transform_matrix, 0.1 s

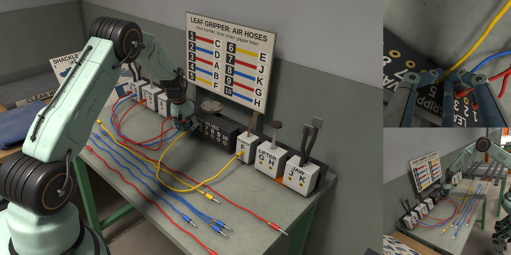R 598 178 59, 29 -1 -96, -18 98 -6, 8, tips 0 -16 145, 8 8 143, -7 8 143. Base. Camera -138 -591 752, 59 60 -54, 71 -70 0
matrix: -0.942 -0.177 0.287 0.598 -0.187 0.982 -0.008 0.178 -0.280 -0.061 -0.958 0.059; gripper: 0.008; thumb: 0.000 -0.016 0.145; index: 0.008 0.008 0.143; middle: -0.007 0.008 0.143
base: 0.000 0.000 0.000

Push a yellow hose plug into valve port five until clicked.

matrix: -0.922 -0.164 0.351 0.596 -0.177 0.984 -0.005 0.178 -0.344 -0.066 -0.936 0.057; gripper: 0.031; thumb: 0.000 -0.025 0.147; index: 0.022 0.013 0.147; middle: -0.020 0.012 0.147
